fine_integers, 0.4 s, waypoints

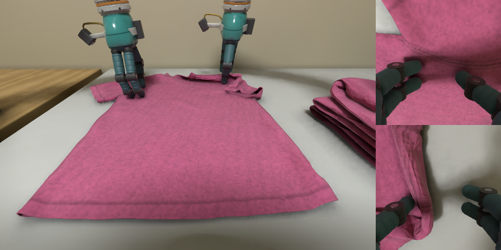R 649 -109 29, 16 -1 -99, 96 -22 16, 55, tips 0 -37 145, 12 35 147, -12 35 146. L 558 120 20, 4 -11 -99, 100 1 4, 40, tips 0 29 146, 12 -28 147, -12 -28 147. Base. Head 0 34. Camera 188 0 160, 83 0 -56, 0 -100 0
64880,-10857,2879,23620,18912,1807,5494,0,-3657,14525,1152,3549,14652,-1152,3546,14631,55845,12042,2026,21414,21550,-784,3955,0,2894,14552,1152,-2757,14651,-1152,-2785,14667,0,0,0,5,5998

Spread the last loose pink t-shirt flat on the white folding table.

71204,-3188,3628,22417,18662,4467,5499,0,-3728,14506,1151,3553,14658,-1151,3578,14633,55838,12051,1898,21408,21534,-773,4079,0,2954,14583,1151,-3001,14738,-1152,-2792,14666,-1,-1,0,5,5995
